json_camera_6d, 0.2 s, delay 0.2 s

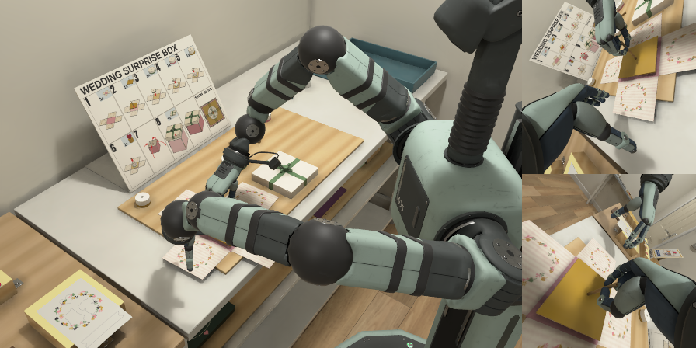R -90 83 1205, -5 80 60, -67 41 -61, 0, tips 15 30 90, 16 45 92, 5 36 59, -9 34 53. L -160 159 1067, -2 79 62, 30 59 -75, 81, tips 13 10 103, 18 -89 104, 3 -89 105, -11 -90 102. Base. Camera 880, 1 -78 -62
{"right": {"position": [-0.090, 0.083, 1.205], "rotation": [0.737, 0.435, -0.517, -0.674, 0.413, -0.613], "gripper": 0.000, "thumb": [0.015, 0.030, 0.090], "index": [0.016, 0.045, 0.092], "middle": [0.005, 0.036, 0.059], "ring": [-0.009, 0.034, 0.053]}, "left": {"position": [-0.160, 0.159, 1.067], "rotation": [0.953, -0.177, 0.248, 0.304, 0.593, -0.745], "gripper": 0.081, "thumb": [0.013, 0.010, 0.103], "index": [0.018, -0.089, 0.104], "middle": [0.003, -0.089, 0.105], "ring": [-0.011, -0.090, 0.102]}, "base": [0.000, 0.000, 0.000]}

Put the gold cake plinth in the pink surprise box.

{"right": {"position": [-0.091, 0.086, 1.208], "rotation": [0.738, 0.434, -0.517, -0.673, 0.411, -0.615], "gripper": 0.000, "thumb": [0.015, 0.032, 0.089], "index": [0.016, 0.043, 0.092], "middle": [0.005, 0.036, 0.059], "ring": [-0.009, 0.034, 0.053]}, "left": {"position": [-0.159, 0.158, 1.067], "rotation": [0.953, -0.177, 0.247, 0.304, 0.593, -0.746], "gripper": 0.081, "thumb": [0.013, 0.010, 0.103], "index": [0.018, -0.089, 0.104], "middle": [0.003, -0.089, 0.105], "ring": [-0.011, -0.090, 0.102]}, "base": [0.000, 0.000, 0.000]}
